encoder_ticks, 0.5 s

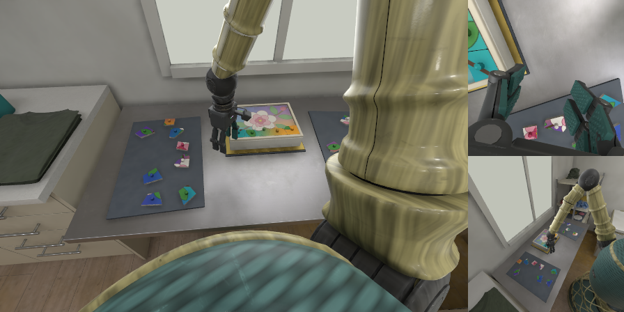R joints 154 11 -1 131 -24 -25 -12, 553 -273 926, 0 -1 -100, -48 88 -1, 67. Torso joints 586. Base. Head -32 50. Camera 116 -41 1430, 55 -34 -77, -52 -85 0
3805,2173,2040,3533,1774,1760,1913,67,586,0,0,2048,1689,2616

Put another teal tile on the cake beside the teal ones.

3790,2121,2226,3568,1693,1765,1794,67,586,0,0,2048,1690,2616
